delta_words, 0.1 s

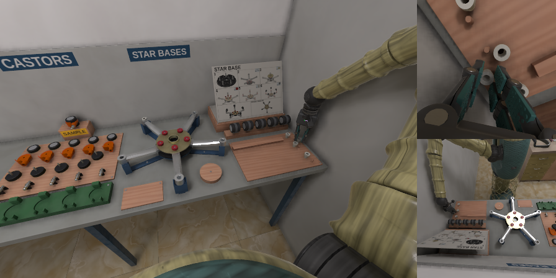R 487 584 677, 6 100 -4, -83 7 56, 20. Base. Head -24 42. Camera 624, 0 66 75, 100 0 0

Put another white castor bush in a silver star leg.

R left 1 up 13 away 1 tipaway 0 close 9 B500500500 E501500
